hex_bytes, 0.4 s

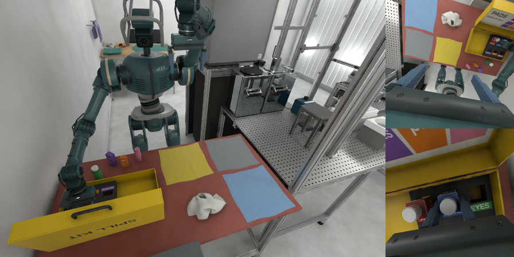R -428 769 394, 8 96 -26, -95 0 -31, 42. L -13 237 701, 0 100 0, -95 0 -31, 110. Base. Camera 843, 2 60 80, 100 -4 0

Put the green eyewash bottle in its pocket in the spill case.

7FF801808800800800832800800800800800800000800800800
